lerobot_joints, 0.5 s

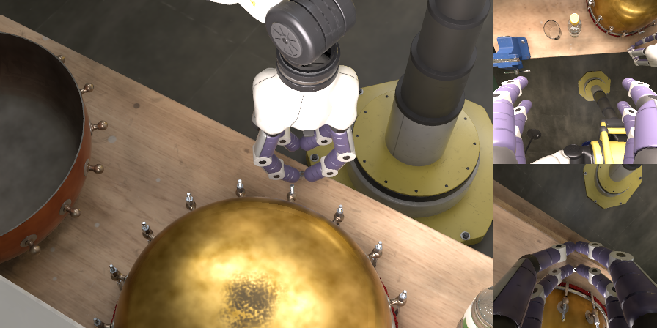R joints 112 16 -103 101 109 -80 -48, 600 -12 34, 0 0 -100, -62 78 0, 0, tips 30 -10 234, 29 12 234, -29 15 235, -29 -16 235. L joints 153 47 -114 104 -45 104 -36, 492 353 399, 0 0 -100, 0 -100 0, 202, tips 29 117 235, 29 -117 235, -29 -117 235, -29 117 235. Torso joints 533. Camera 1131 300 1101, -38 -31 -87, -58 81 -3
{"right_j1.pos": 111.6, "right_j2.pos": 16.3, "right_j3.pos": -103.4, "right_j4.pos": 101.1, "right_j5.pos": 109.0, "right_j6.pos": -79.7, "right_j7.pos": -47.9, "right_grip.pos": 0, "right_thumb_x.pos": 29.5, "right_thumb_y.pos": -10.3, "right_thumb_z.pos": 234.3, "right_index_x.pos": 29.5, "right_index_y.pos": 12.2, "right_index_z.pos": 234.4, "right_middle_x.pos": -29.5, "right_middle_y.pos": 15.4, "right_middle_z.pos": 235.0, "right_ring_x.pos": -29.5, "right_ring_y.pos": -16.2, "right_ring_z.pos": 235.0, "left_j1.pos": 152.7, "left_j2.pos": 46.6, "left_j3.pos": -113.8, "left_j4.pos": 104.0, "left_j5.pos": -44.7, "left_j6.pos": 104.2, "left_j7.pos": -35.9, "left_grip.pos": 100, "left_thumb_x.pos": 29.5, "left_thumb_y.pos": 116.8, "left_thumb_z.pos": 234.6, "left_index_x.pos": 29.5, "left_index_y.pos": -116.7, "left_index_z.pos": 234.6, "left_middle_x.pos": -29.5, "left_middle_y.pos": -116.7, "left_middle_z.pos": 234.6, "left_ring_x.pos": -29.5, "left_ring_y.pos": 116.8, "left_ring_z.pos": 234.5, "t1.pos": 532.5}

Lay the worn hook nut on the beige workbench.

{"right_j1.pos": 110.9, "right_j2.pos": 16.5, "right_j3.pos": -103.8, "right_j4.pos": 101.6, "right_j5.pos": 108.1, "right_j6.pos": -78.8, "right_j7.pos": -47.4, "right_grip.pos": 0, "right_thumb_x.pos": 29.5, "right_thumb_y.pos": -8.6, "right_thumb_z.pos": 233.3, "right_index_x.pos": 29.5, "right_index_y.pos": 10.2, "right_index_z.pos": 233.4, "right_middle_x.pos": -29.5, "right_middle_y.pos": 9.4, "right_middle_z.pos": 232.8, "right_ring_x.pos": -29.5, "right_ring_y.pos": -10.8, "right_ring_z.pos": 233.0, "left_j1.pos": 152.7, "left_j2.pos": 46.6, "left_j3.pos": -113.8, "left_j4.pos": 104.0, "left_j5.pos": -44.7, "left_j6.pos": 104.1, "left_j7.pos": -35.8, "left_grip.pos": 100, "left_thumb_x.pos": 29.5, "left_thumb_y.pos": 116.8, "left_thumb_z.pos": 234.6, "left_index_x.pos": 29.5, "left_index_y.pos": -116.7, "left_index_z.pos": 234.6, "left_middle_x.pos": -29.5, "left_middle_y.pos": -116.7, "left_middle_z.pos": 234.6, "left_ring_x.pos": -29.5, "left_ring_y.pos": 116.8, "left_ring_z.pos": 234.5, "t1.pos": 533.0}
